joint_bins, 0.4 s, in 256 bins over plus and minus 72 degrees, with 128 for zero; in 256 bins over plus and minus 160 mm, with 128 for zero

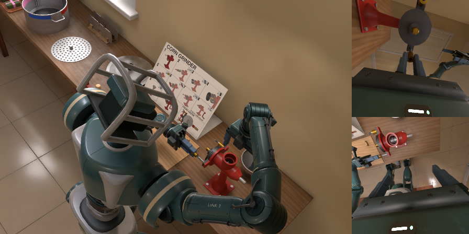R joints -15 133 42 115 136 -89 46, 340 -241 1208, 0 0 -100, 0 -100 0, 110. L joints 10 23 -33 104 109 -54 12, 370 -34 949, 2 -100 0, 0 1 100, 16. Torso joints 425. Base. Camera -320 -521 2154, 48 43 -76, 74 -66 10

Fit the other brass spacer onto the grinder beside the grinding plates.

128 128 128 128 128 128 128 255 131 122 123 126 122 132 131 0 128 128 128 128
